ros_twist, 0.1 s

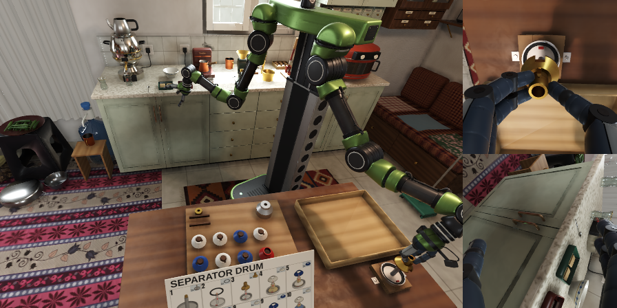R 445 -647 152, 50 -60 -62, 40 -47 79, 126, tips 0 -75 146, 12 74 147, -12 74 147. L 144 828 155, -3 0 -100, 93 -38 -2, 14, tips 0 17 145, 12 -15 146, -12 -15 146. Base. Camera 904 835 902, -42 -65 -64, -86 51 6

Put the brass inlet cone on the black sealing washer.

right_twist: {linear: {x: 0.000, y: 0.000, z: 0.000}, angular: {x: 0.00, y: 0.00, z: 0.00}}
right_gripper: {position: 0.126}
right_thumb: {thumb_x: 0.000, thumb_y: 0.000, thumb_z: 0.000}
right_index: {index_x: 0.000, index_y: 0.000, index_z: 0.000}
right_middle: {middle_x: 0.000, middle_y: 0.000, middle_z: 0.000}
left_twist: {linear: {x: 0.002, y: 0.001, z: -0.018}, angular: {x: 0.00, y: 0.00, z: 0.00}}
left_gripper: {position: 0.000}
left_thumb: {thumb_x: 0.000, thumb_y: 0.000, thumb_z: 0.000}
left_index: {index_x: 0.000, index_y: 0.000, index_z: 0.000}
left_middle: {middle_x: 0.000, middle_y: 0.000, middle_z: 0.000}
cmd_vel: {linear: {x: 0.000, y: 0.000}, angular: {z: 0.00}}
